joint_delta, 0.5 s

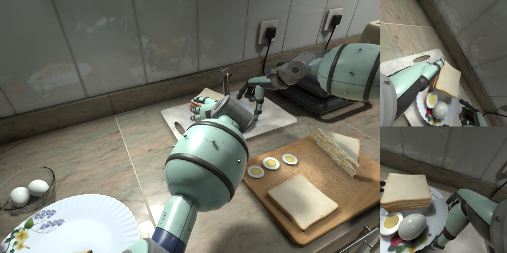R joints 74 36 -79 57 74 -41 33, 766 -268 29, 7 31 -95, 99 -10 4, 68, tips 15 -10 123, 15 103 124, 6 44 74, -10 40 66. L joints 58 -5 -58 63 8 -54 148, 734 -158 91, 52 -80 -29, -63 -60 50, 29, tips 56 -104 74, 27 -141 101, 5 -155 100, -18 -145 97. Torso joints 436. Camera 252 157 444, 74 -31 -60, -42 -91 -4

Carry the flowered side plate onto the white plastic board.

R492495509479528509453485t504502500i506488503m500500501r500499501 L531487447457528546541485t501500500i500497496m500511510r503509510
